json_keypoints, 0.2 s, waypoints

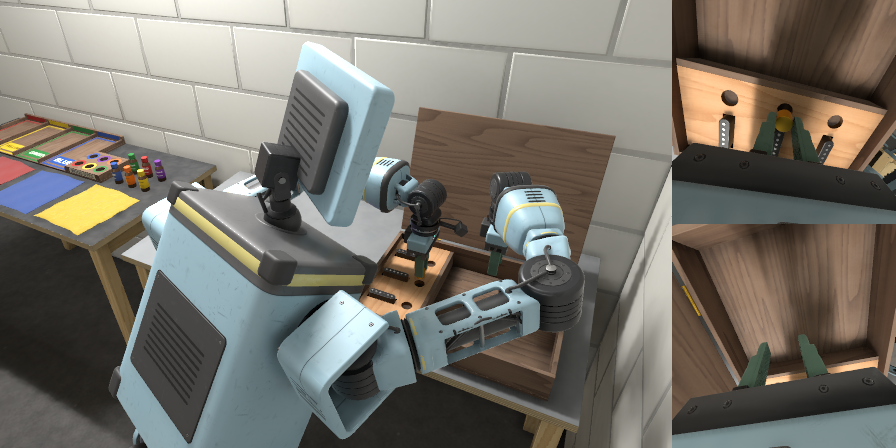R 584 -200 157, 0 1 -100, -94 -34 -1, 40. L 495 -53 107, 1 0 -100, -94 -35 -1, 22. Base. Camera -277 -628 891, 54 63 -56, 74 -67 -3
{"right": {"points": [583.1, -201.1, 276.7, 611.7, -190.0, 156.9, 555.3, -210.6, 156.6]}, "left": {"points": [494.3, -53.4, 226.6, 475.2, -60.6, 106.5, 514.8, -45.8, 106.7]}, "base": [0.0, 0.0, 0.000]}

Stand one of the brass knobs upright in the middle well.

{"right": {"points": [583.2, -201.1, 276.7, 611.8, -190.0, 156.8, 555.3, -210.6, 156.5]}, "left": {"points": [493.7, -53.4, 215.8, 484.9, -56.7, 95.8, 503.6, -49.7, 95.9]}}
